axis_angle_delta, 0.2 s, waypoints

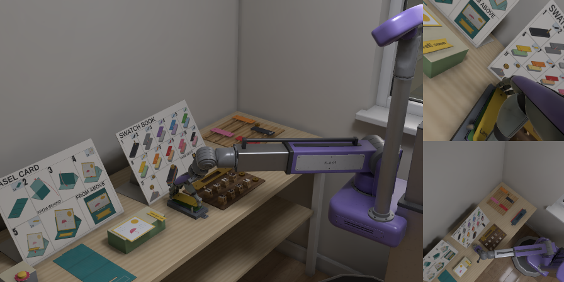R 592 466 39, -8 -5 -100, 100 1 -8, 93, tips 15 -18 117, 21 113 113, 4 113 119, -13 112 116, -28 103 97. Base. Camera -493 1775 1135, 53 -72 -45, -81 -59 0

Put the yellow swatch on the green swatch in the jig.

position: 0.0 0.1 -0.5; rotation: 0.56 -0.79 -0.25 2.0; thumb: -0.2 0.2 0.0; index: 0.0 -0.6 0.2; middle: 0.0 -0.2 0.1; ring: 0.0 -0.4 0.2; little: 0.0 0.0 0.0
base: 0.0 0.0 0.0
